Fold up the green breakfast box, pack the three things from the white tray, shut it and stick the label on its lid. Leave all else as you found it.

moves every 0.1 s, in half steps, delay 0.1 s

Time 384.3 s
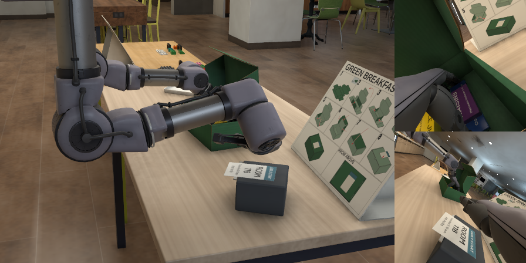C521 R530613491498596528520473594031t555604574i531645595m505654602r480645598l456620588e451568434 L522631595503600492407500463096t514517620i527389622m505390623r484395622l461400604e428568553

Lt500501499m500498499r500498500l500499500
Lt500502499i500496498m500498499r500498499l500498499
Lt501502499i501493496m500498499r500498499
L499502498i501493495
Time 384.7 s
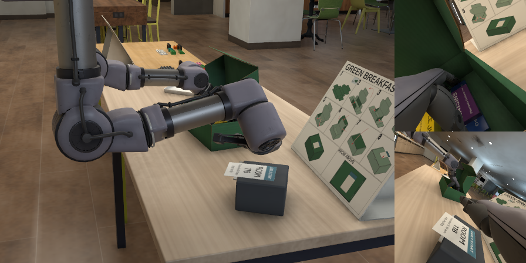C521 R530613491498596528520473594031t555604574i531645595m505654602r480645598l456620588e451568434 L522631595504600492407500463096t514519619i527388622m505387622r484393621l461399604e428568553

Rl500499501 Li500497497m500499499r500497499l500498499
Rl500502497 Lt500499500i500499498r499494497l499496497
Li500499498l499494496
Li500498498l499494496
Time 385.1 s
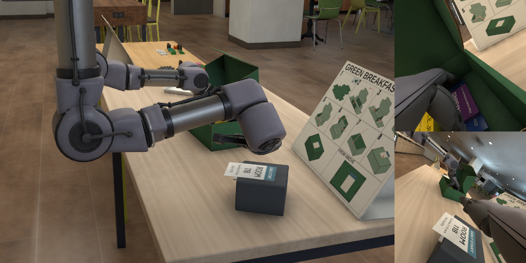C521 R530613491498596528520473594031t555604574i531645595m505654602r480645598l456619589e451568434 L522631595503600492407500463096t515519618i527388622m505386621r483388619l460397603e428568552

L500496500i500497497l499494496
L500490500t500501500i500496496
L498486501
L500484500i500500498
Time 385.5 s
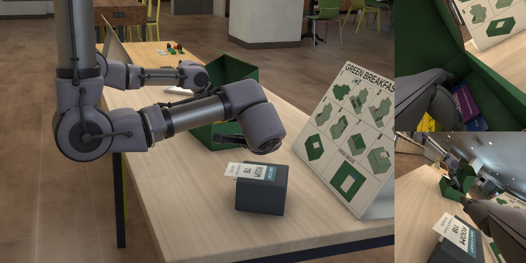C521 R530613491498596528520473594031t555604574i531645595m505654602r480645598l456620588e451568434 L522630595503600492407500463096t515520619i527386620m505386621r483386618l459391599e428568552

L500468500i500501500
L499442498i500501501
L497426499
L497422499
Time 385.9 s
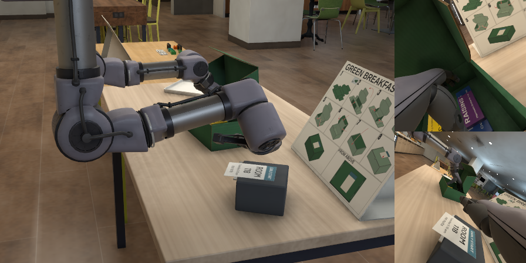C521 R530613491498596528520473594031t555604574i531645595m505654602r480645598l456620588e451568434 L522620595504600492407501463096t515520619i527386619m505386621r483386618l459391598e427568552

L486436497500504500500
L466450496499508498500
L452468496497514495500
L450482497498520489500
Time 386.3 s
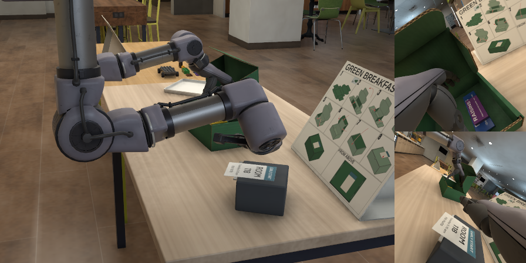C521 R530613491498596528520473594031t555604574i531645595m505654602r480645598l456620588e451568434 L517607594505600492406502467096t515520619i527386620m505386621r483386618l459391598e423568552

L455490497497524488500
L453492495497526488500
L466494496496518491500
L484498498498508497500
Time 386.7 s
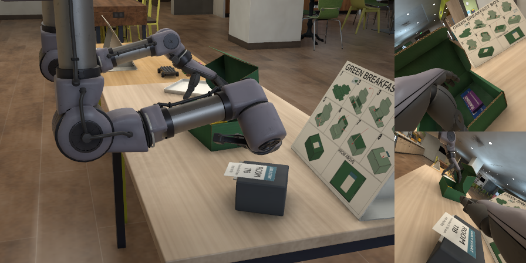C521 R530613491498596528520473594031t555604574i531645595m505654602r480645598l456620588e451568434 L507605593511599489402510484096t515520619i527386620m505386621r483386618l459391598e406567561

Rl500499501
Rl500502497
hold
Lt507496502i500498499m500499500
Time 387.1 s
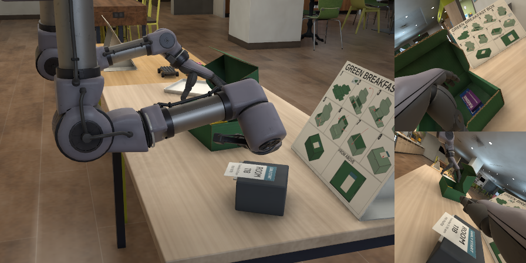C521 R530613491498596528520473594031t555604574i531645595m505654602r480645598l456619589e451568434 L506605593512599488402510485096t515520619i527386620m505386621r483386618l459391598e403567563

Lt535474504i501490495m500492499r500497499l500499499
Lt558442492i502481488m500478494r499489495l499497498
Lt552414471i502479485m500470487r498481491l499494495
Lt512407456i502481483m500475487r498480488l498491491
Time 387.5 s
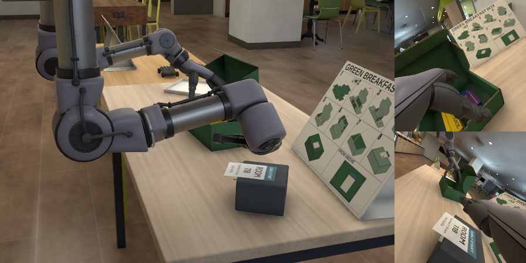C521 R530613491498596528520473594031t555604574i531645595m505654602r480645598l456620588e451568434 L506605593512599488402510485095t565481618i528372611m505370618r482379615l459390598e403567563

Lt484433464m500485489r498482485l498490490
Lm500493494r499489490l499494493
Lt486489495m500496495r499494494
Lt491495498r500497498l499497496
